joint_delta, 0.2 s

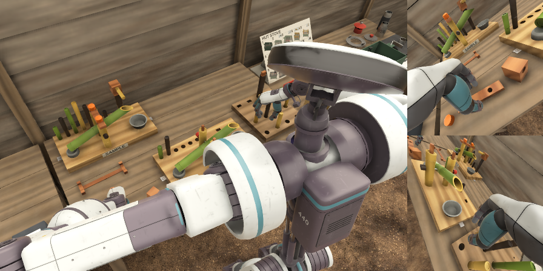R joints 33 68 -40 123 64 -51 0, 525 -261 943, 2 0 -100, 70 71 1, 35, tips 22 30 153, 30 86 155, 6 86 154. L joints 50 94 -92 126 0 -33 93, 375 476 828, 1 -1 -100, -100 -6 -1, 46, tips 21 -24 154, 30 -91 155, 6 -91 155. Torso joints 551. Base. Camera -297 423 1985, 60 -26 -76, -39 -92 1

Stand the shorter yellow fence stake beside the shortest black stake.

R469573518485573556448501t500500500m500501500 L500500501500502499498499t500500499i500500500m500500500 B500500500
